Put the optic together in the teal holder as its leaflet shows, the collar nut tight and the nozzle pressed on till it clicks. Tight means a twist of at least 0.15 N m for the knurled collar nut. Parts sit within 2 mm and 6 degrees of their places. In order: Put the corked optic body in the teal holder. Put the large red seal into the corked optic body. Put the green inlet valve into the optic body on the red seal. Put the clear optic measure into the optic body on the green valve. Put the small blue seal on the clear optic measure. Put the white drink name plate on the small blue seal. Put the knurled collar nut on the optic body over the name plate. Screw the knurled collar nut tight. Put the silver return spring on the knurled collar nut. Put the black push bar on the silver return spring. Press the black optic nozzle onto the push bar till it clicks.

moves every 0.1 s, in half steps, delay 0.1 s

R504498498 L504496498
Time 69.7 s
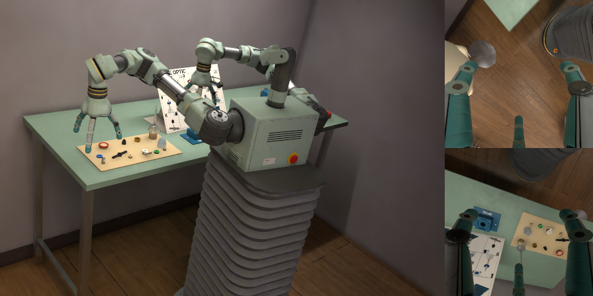C527 R510690719500600500412500452142t500418647i571541647m429541647e577638740 L429686599500600500587500549142t500582647i571459647m429459647e455637663

B501503504
B503510514
B505519528
L492504495 B507528542
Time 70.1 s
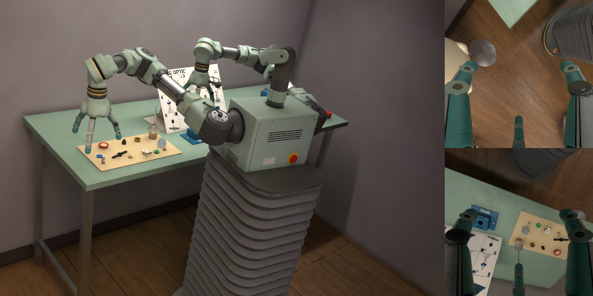C527 R504690716500600499415499448142t500418647i571541647m429541647e568638739 L428685593500600500585500552142t500582647i571459647m429459647e450637656

B508537554
B509543563
B510548570
B511550574
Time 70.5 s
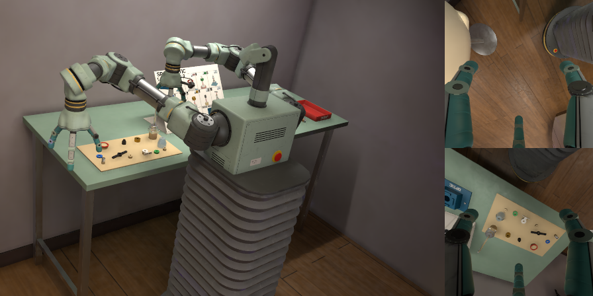C527 R470690695500600500425500433142t500418647i571541647m429541647e531638729 L418686560501600500574500567142t500582647i571459647m429459647e430637627

B511551575
R506496500 B510550573
B510546568
B509541560
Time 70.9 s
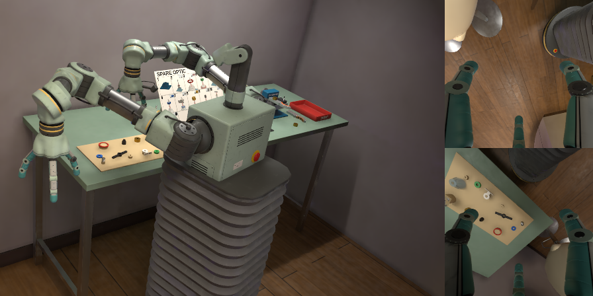C527 R438690662501600500442500419142t500418647i571541647m429541647e491638710 L416687519501600500558499581142t500582647i571459647m429459647e413637588

B508534550
B506526537
B504516524
hold
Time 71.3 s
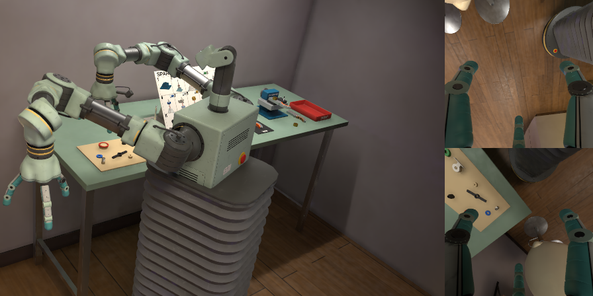C527 R424690641501600500452500413142t500418647i571541647m429541647e471638696 L419687497500600501548499588142t500582647i571459647m429459647e408637566

hold
hold
hold
hold
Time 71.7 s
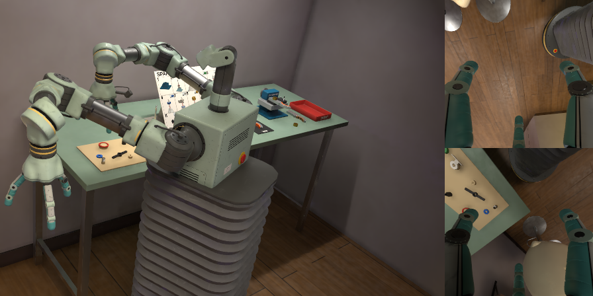C527 R425690643500600499452500412142t500418647i571541647m429541647e470638695 L420686498500600500548500588142t500582647i571459647m429459647e408637565

hold
hold
hold
hold
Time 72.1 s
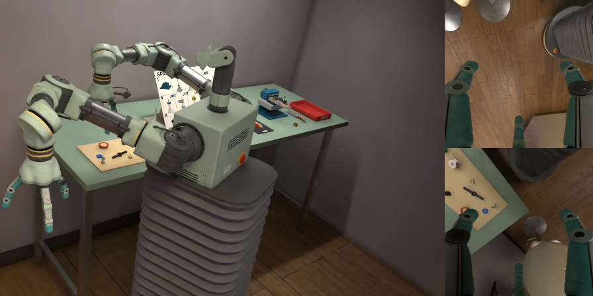C527 R424690641500600500452500412142t500418647i571541647m429541647e470638695 L419687497500600500548500588142t500582647i571459647m429459647e408637565

hold
hold
hold
hold
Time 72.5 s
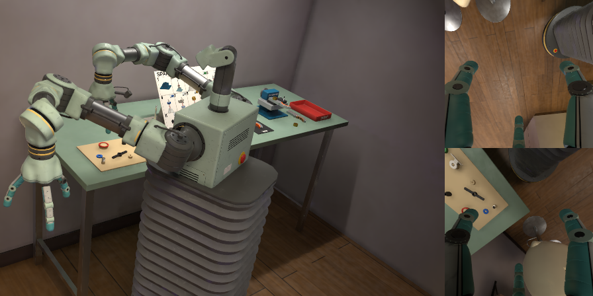C527 R424690642500600500452500412142t500418647i571541647m429541647e470638695 L419686497500600500548500588142t500582647i571459647m429459647e408637565

R510498519t500508500i493496500m507496500
R522498544t500512500i490494500m510494500 L504496502
R536498579t500511500i490495500m510495500
R545498606t500509499i491495499m509495499
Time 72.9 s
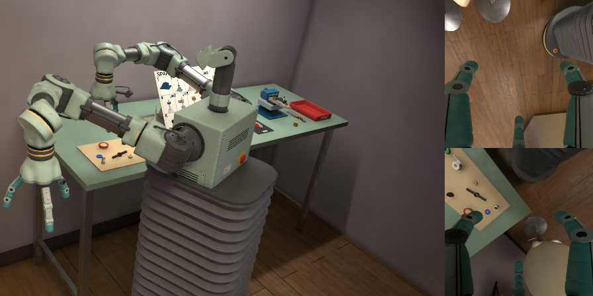C527 R425690645500600500452500412129t500428647i563536647m437536647e471638697 L419686497500600500548500588142t500582647i571459647m429459647e408637565

R552500625t500506500i491495500m509495500
R557500633t500505500i491494500m509494500
R559500635t500505500i490494500m510494500
R559500637t500507500i490494500m510494500
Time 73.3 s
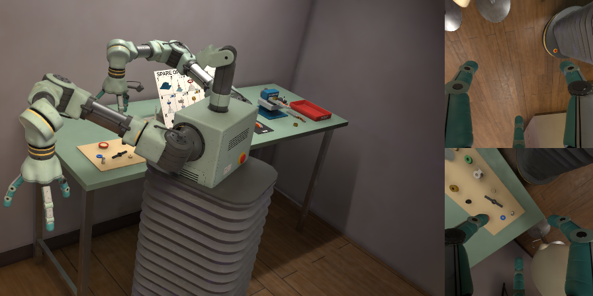C527 R434690668500600500452500412104t500436647i551529647m449529647e485639716 L419686497500600500548500588142t500582647i571459647m429459647e408637565

R559500637t500508500i490494500m510494500
R559500637t500508500i490494500m510494500
R559500639t500508500i490494500m510494500
R559500639t500508500i490494500m510494500
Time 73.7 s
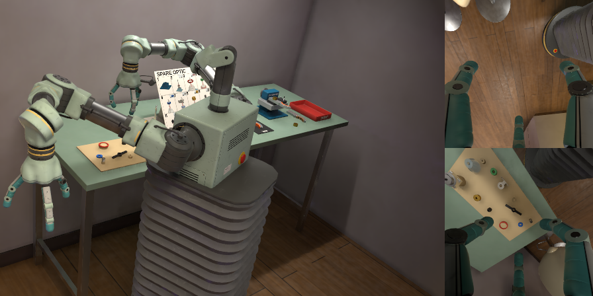C527 R443691690500600499452500412080t500446647i539522647m461522647e501639729 L419686497500600500548500588142t500582647i571459647m429459647e408637565

R559500639t500509500i490494500m510494500
R561500637t500511500i495498500m505497500
R561500637t500512500i495498500m505498500
R559500637t500512500
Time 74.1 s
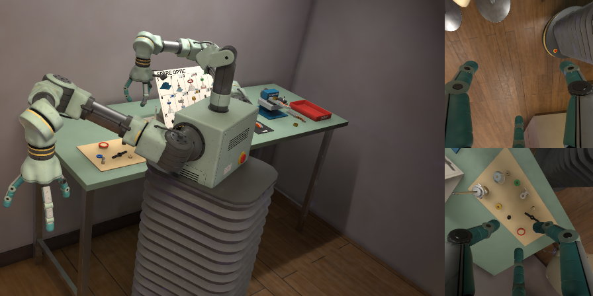C527 R452691712500600499452499412059t500459647i531518647m469517647e517640737 L419686497500600500548500588142t500582647i571459647m429459647e408637565

R559502637t500505498i490494497m510495497
R557510635t500503500i499499500m501499500
R550534619t500502500
R542558598m496502501
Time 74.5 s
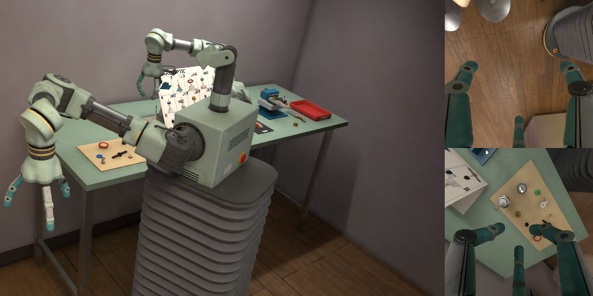C527 R460693733500600499452499412048t500465646i526515646m474515646e530642741 L419686497500600500548500588142t500582647i571459647m429459647e408637565

R529568565502500500500
R517562536
R509540515
hold
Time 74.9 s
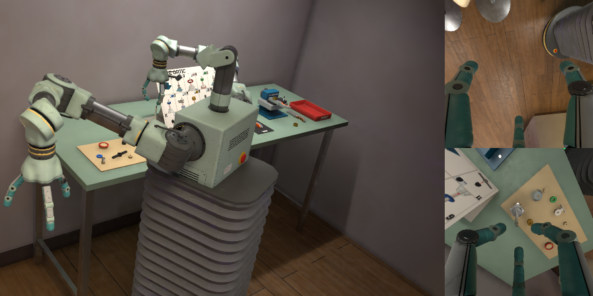C527 R464703742500600500452500412050t500467646i528516647m471517647e534648743 L419686498500600500548500588142t500582647i571459647m429459647e408637565

hold
hold
hold
hold
hold
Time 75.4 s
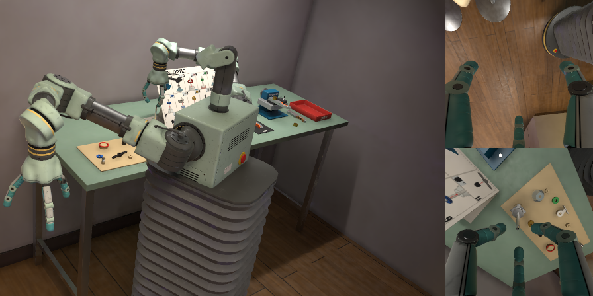C527 R464704742500600500452500412050t500467646i528516647m471517647e535649743 L419686497500600500548500588142t500582647i571459647m429459647e408637565

R504496498
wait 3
R508514501t500504500i496498500m504498500
R514534503t500512500i489494500m510494500
R514562503m510494500
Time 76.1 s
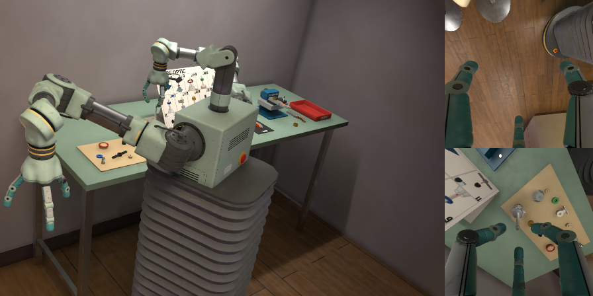C527 R464705742500600500452500412046t500469646i526515647m473516647e536650744 L419686497500600500548500588142t500582647i571459647m429459647e408637565

R510584503t500502500i496497499m504498499
R504594500t500510496i486492493m514492494
R502592498t500503499i496497498m504498498
R502572498t500512496i486492494m513492494
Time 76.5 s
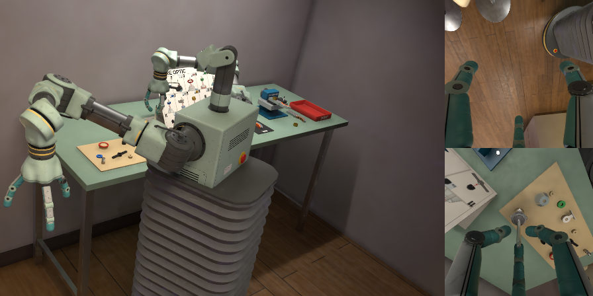C527 R466718743500600500452500412020t500480645i514508644m485509644e536657745 L419686497500600500548500588142t500582647i571459647m429459647e408637565

R502552498t500516493i481489489m518489489
R502528498t500499501i502501502m498501502
Rt500492504i512507506m490506506
Rt500490505i514508507m488507507
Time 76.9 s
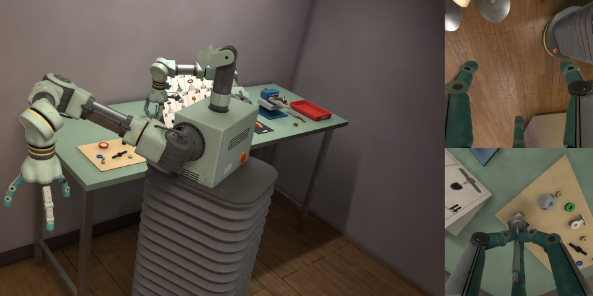C527 R466726742500600500452500412007t500486643i508505642m491506642e536660745 L419686497500600500548500588142t500582647i571459647m429459647e408637565

Rt500495503i509505504m493504504
Rt500499501i502501501m498501501
hold
Rt500501499m501499499
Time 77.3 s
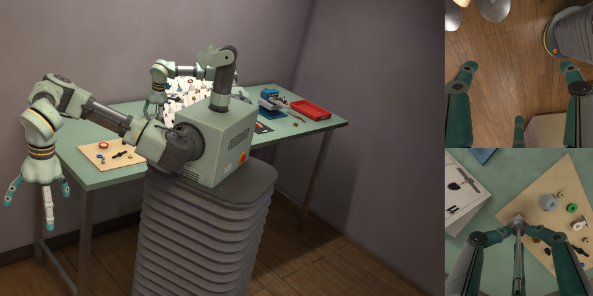C527 R465727742500600500452500412026t500479647i519511647m482511647e536661745 L419686498500600500548500588142t500582647i571459647m429459647e408637565

hold
hold
R502496498
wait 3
Rt500505500i494497499m504498500
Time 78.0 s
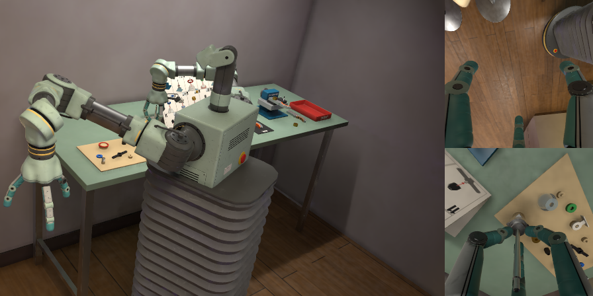C527 R466727742500600500452500412024t500480646i518510647m483510646e536660745 L419686497500600500548500588142t500582647i571459647m429459647e408637565

hold
Rm504498500
Rt500505500i496497500m504498500
Ri496498500m504498500
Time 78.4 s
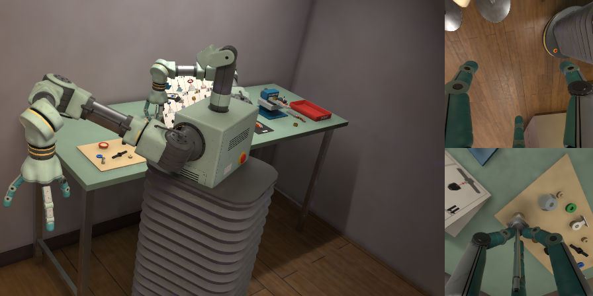C527 R466727742500600500452500412013t500485646i512507646m487508647e536660745 L419686497500600500548500588142t500582647i571459647m429459647e408637565

Rt500505500i496498500m504497500
Rt500505500i496497500m504497500
Rt500505500i496497500m504497500
Rt500499500i496497500m501500500
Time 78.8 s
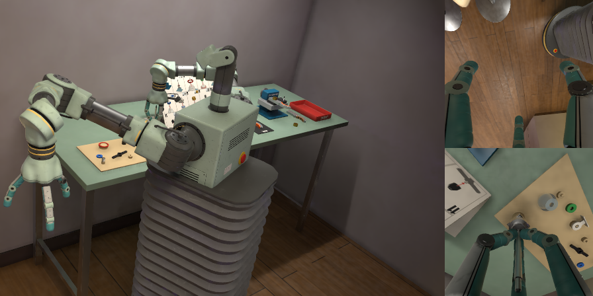C527 R466727742500600500452500412005t500490647i508505647m490506647e536660745 L419686497500600500548500588142t500582647i571459647m429459647e408637565

Rt500506496i493496495m508495495
Rt500512493i486492490m515491490
Rt500515492i484491488m518490488
Rt500512494i487493492m514492491
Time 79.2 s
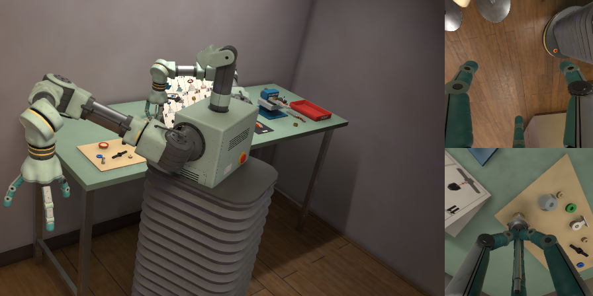C527 R466727742500600500452500412002t500491646i507504646m491505646e536660745 L419686497500600500548500588142t500582647i571459647m429459647e408637565

Rm514491491
Ri487492491
Rt500512494m515490490
Ri486492491
Rt500513493i486492490
Rm516490489
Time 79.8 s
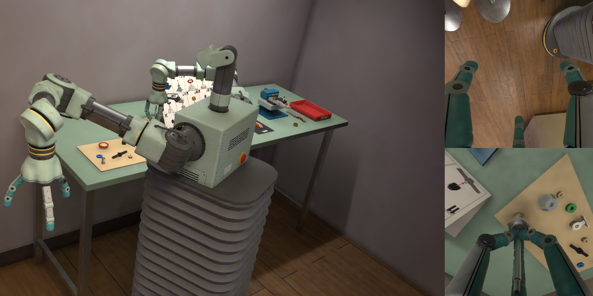C527 R466727742500600500452500412002t500491646i507504646m491505646e536660745 L419686497500600500548500588142t500582647i571459647m429459647e408637565

R502488500i485491490
R502470500m517489488
R502446500t500514492i484491489
R506426500
R523422508t500515491i483490488m518488487
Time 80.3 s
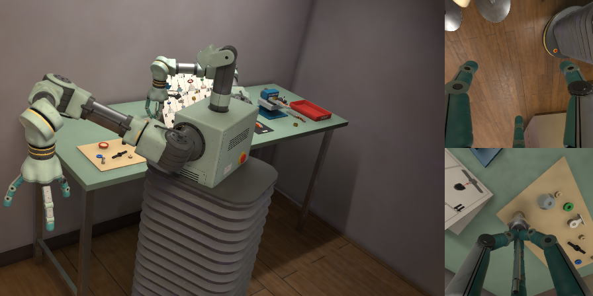C527 R466721743500600500452500412002t500491646i507504646m491505646e537658745 L419686497500600500548500588142t500582647i571459647m429459647e408637565

R556428521500502500500i482490487m519487486
R589448536500504500500t500515491
R612468547
R624484552500504500500
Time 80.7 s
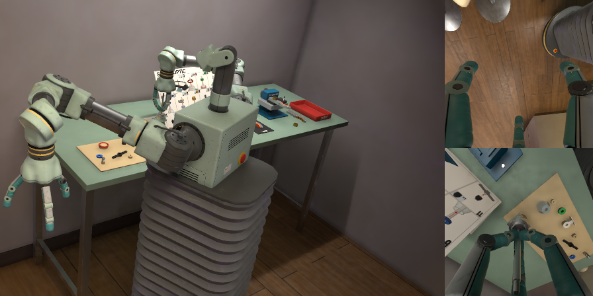C527 R477711747500600500450500413002t500491646i506504646m491505646e548654745 L419686497500600500548500588142t500582647i571459647m429459647e408637565

R628494553
R630498555500502500500
R630498553500502500500
R628498553502502500500
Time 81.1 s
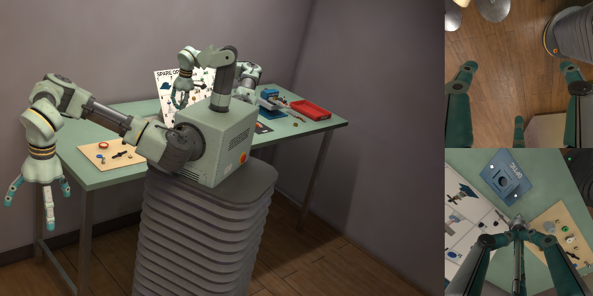C527 R497711756499600500449500414002t500491646i506504646m491505646e567658743 L419686498500600500548500588142t500582647i571459647m429459647e408637565

R622500548502504500500
R603508541
R572518528
R541522515
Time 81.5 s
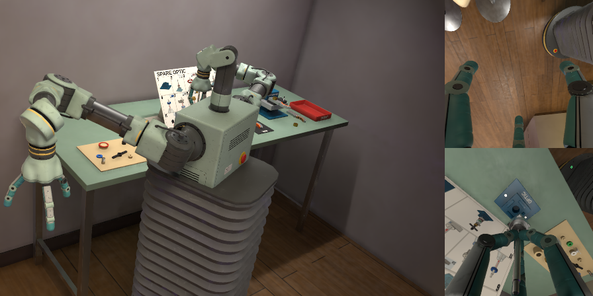C527 R514712764498600501448500415002t500491646i506504646m491505646e581663739 L420686498500600500548500588142t500582647i571459647m429459647e408637565

hold
hold
R502500498
hold
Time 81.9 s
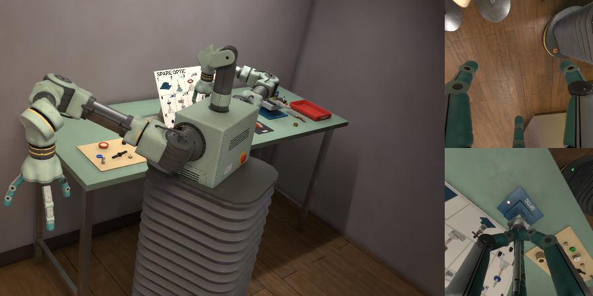C527 R516715765499600501448500415002t500491646i506504646m491505646e582664739 L419686498500600500548500588142t500582647i571459647m429459647e408637565

hold
hold
R500508498500500502500
R498522496502500502500
R498536496
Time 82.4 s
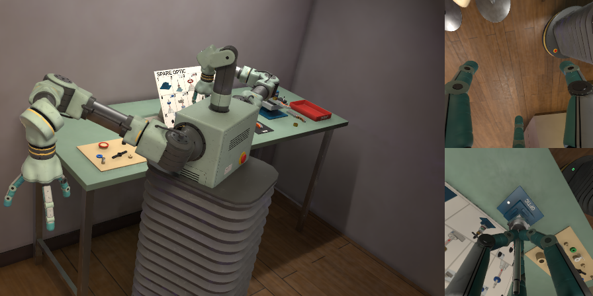C527 R516716765498600501448500415002t500491646i506504646m491505646e583664739 L419686498500600500548500588142t500582647i571459647m429459647e408637565

R500542496502498502500
R502540498
R502536498
R502530498
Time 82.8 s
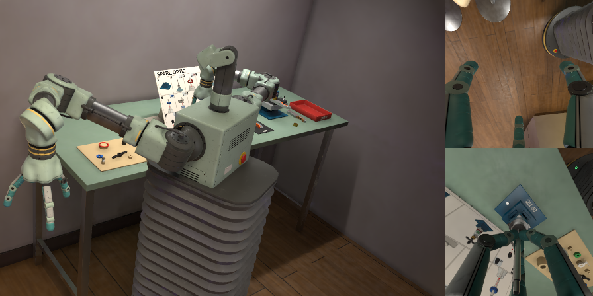C527 R516722765498600502448500414002t500491646i506504646m491505646e583665738 L419686498500600500548500588142t500582647i571459647m429459647e408637565

R500522496
R500514496
hold
R502500498
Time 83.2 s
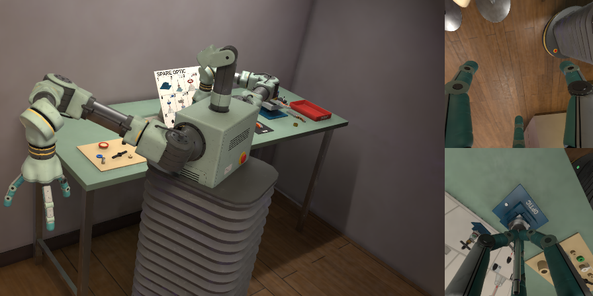C527 R516727764498600502449500414002t500491646i506504646m491505646e583666738 L419686498500600500548500588142t500582647i571459647m429459647e408637565

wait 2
Rt500508496i491494495m510492494
Rt500499500i500499500m501500500
Rt500498500i501501500m499501500
Rt500497500i502501500m498501500
Rt500497499i503502499m497502499
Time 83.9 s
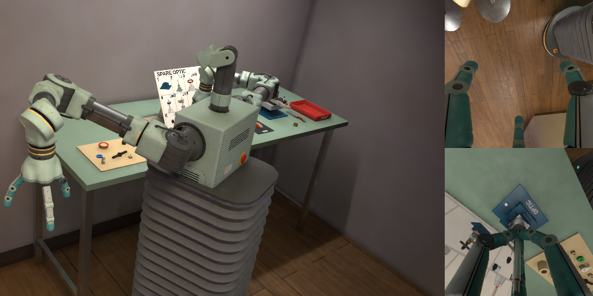C527 R516726764498600502449500414006t500488646i508505646m489506647e583666738 L419686497500600500548500588142t500582647i571459647m429459647e408637565

Rt500493500i508505500m493504500
Rt500493500i508505500m493504500
Rm495503500
Rm498501500
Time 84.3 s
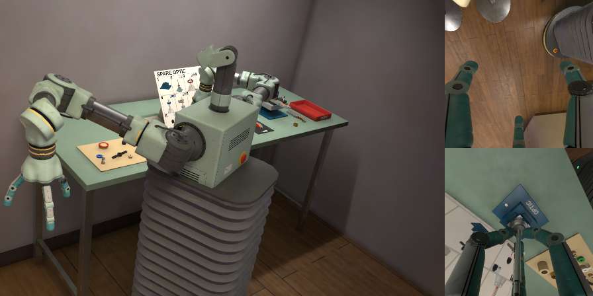C527 R516727765498600502449500414022t500481646i515510646m483510647e583666738 L419686498500600500548500588142t500582647i571459647m429459647e408637565

hold
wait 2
R500478498t500491500i508504500m492504500
R500454498t500484500i514507500m487507500
R500420498
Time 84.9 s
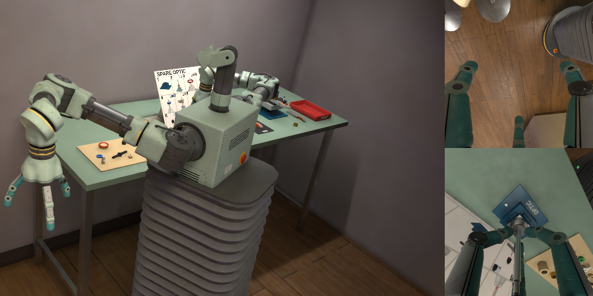C527 R516725765498600502449500414031t500476646i520512646m480512646e583665738 L419686498500600500548500588142t500582647i571459647m429459647e408637565

R500394496
R497374494m497502500
R487372487
R456406470e451462516
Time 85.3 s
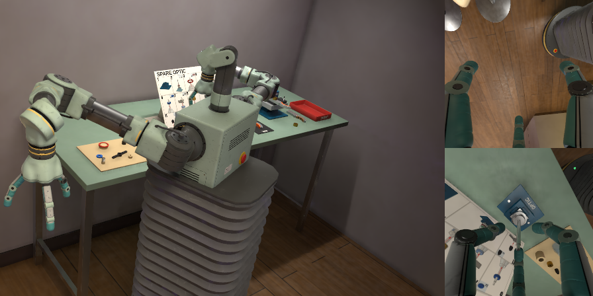C527 R516709764497600502449500414054t500465646i530517646m470517647e582663739 L419686498500600500548500588142t500582647i571459647m429459647e408637565

R424450450e432458520
R401492434e422460522
R390514427
R388526424
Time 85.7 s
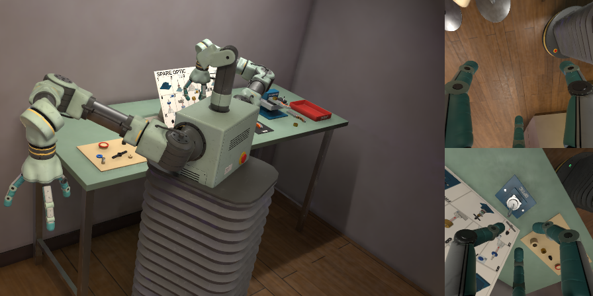C527 R504702757498600502449501414054t500465646i530517646m470517647e571657742 L419686498500600500548500588142t500582647i571459647m429459647e408638565

R386530422498502500500
R386532422
R384532422498500500500
R386532422
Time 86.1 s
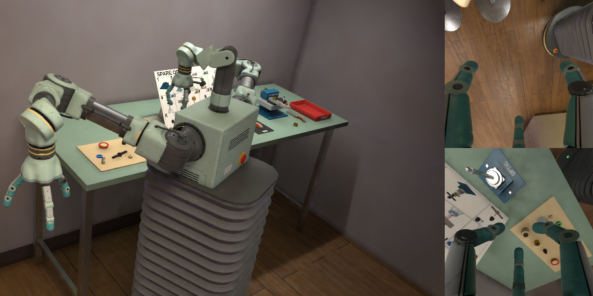C527 R485706745499600502448501415054t500465646i530517646m470517647e554654745 L419686498500600500548500588142t500582647i571459647m429459647e408637565

R386530422
R386532424
R386530424
R386532424
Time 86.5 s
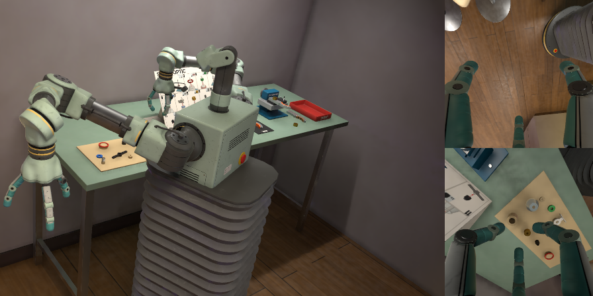C527 R467712733499600501448501414054t500465646i530517646m470517647e534655744 L419686497500600500548500588142t500582647i571459647m429459647e408637565

R384532424
R386532424498500500500
R386532424
R386530424
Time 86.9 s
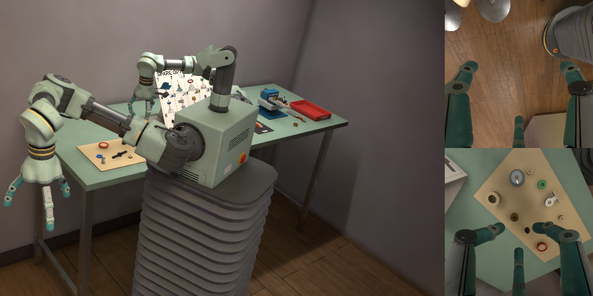C527 R450717723499600501448500414054t500465646i530517646m470517647e519657741 L419686497500600500548500588142t500582647i571459647m429459647e408637565

R386532424
R388536424
R394544429
R409562438
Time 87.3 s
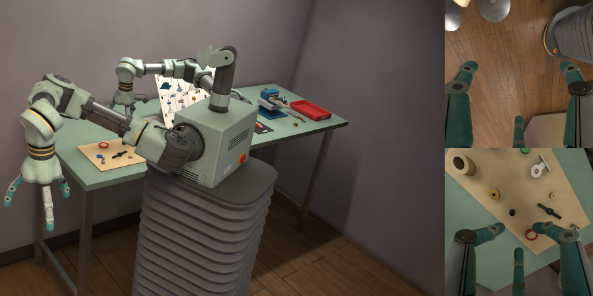C527 R432722711500600500448500414054t500465646i530517646m470517647e499660732 L419686497500600500548500588142t500582647i571459647m429459647e408637565

R430578452
R456578470
R479564484
R494540496
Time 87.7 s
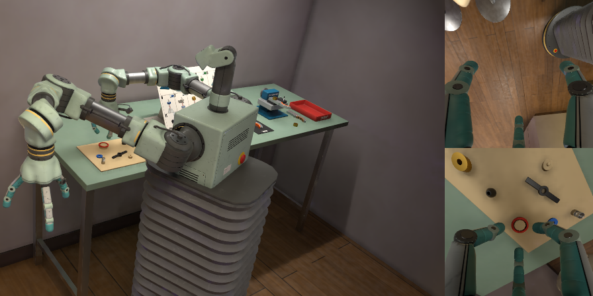C527 R418735702500600500448500414054t500465646i531517646m470517647e485669722 L419686497500600500548500588142t500582647i571459647m429459647e408637565

hold
R502506500500500500500
hold
hold
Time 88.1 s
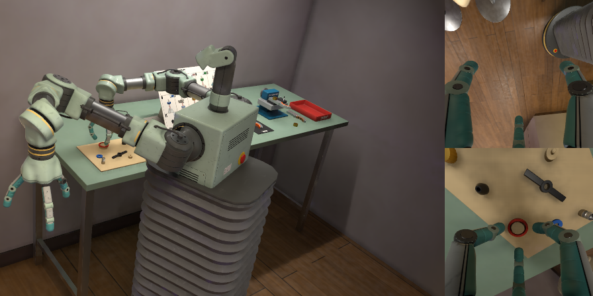C527 R417739702500600500448500414054t500465646i531517646m470517647e485671721 L419686497500600500548500588142t500582647i571459647m429459647e408637565

hold
R504496500
hold
R504504502
R504520502
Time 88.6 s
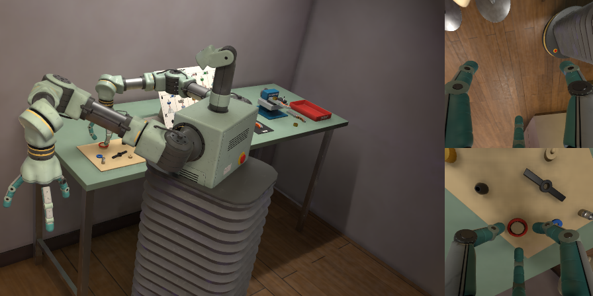C527 R417739702500600500448500414054t500465646i531517646m470517647e485671721 L419686497500600500548500588142t500582647i571459647m429459647e408637565

R504532502
R504536502
R504528500
R504516500
